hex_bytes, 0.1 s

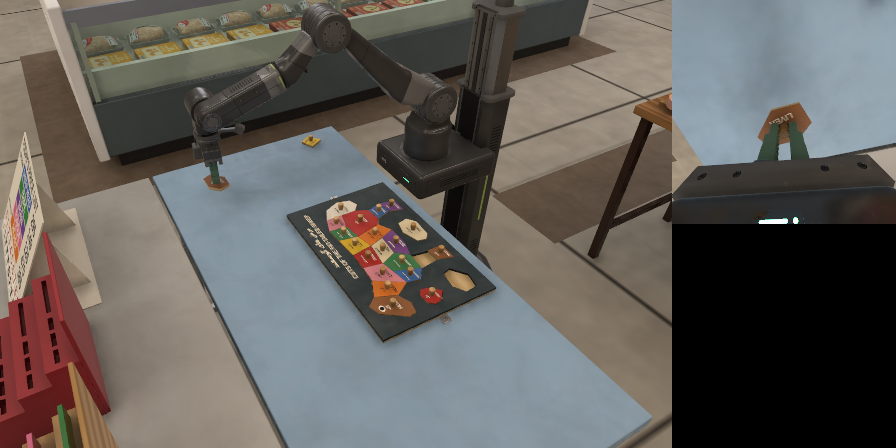R -351 857 1246, 0 100 1, 32 1 -95, 13. Base. Camera 945, -1 64 77, 100 1 0

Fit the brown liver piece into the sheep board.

8D98E07FA7F780181EFF2800800800
